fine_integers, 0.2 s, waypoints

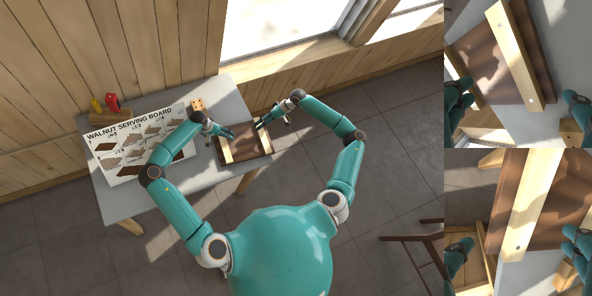R 579 -224 68, 4 46 -89, -29 86 43, 110, tips 0 -64 146, 12 63 147, -12 63 147. L 564 22 105, -4 -45 -89, 47 78 -41, 110, tips 0 64 145, 12 -63 147, -12 -63 147. Base. Camera 61 315 1359, 33 -21 -92, -33 -94 9
57900,-22416,6780,-4143,29256,6994,10968,0,-6405,14560,1151,6262,14676,-1151,6286,14670,56389,2221,10508,7360,28910,-7001,10987,0,6430,14548,1151,-6273,14675,-1152,-6260,14687,0,0,0

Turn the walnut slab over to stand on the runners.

57854,-22440,6966,-4174,29275,6909,10981,0,-6410,14560,1151,6299,14668,-1152,6323,14662,59214,1213,9008,6270,29064,-7421,11040,0,6462,14532,1151,-6309,14667,-1151,-6295,14679,-41,-63,6
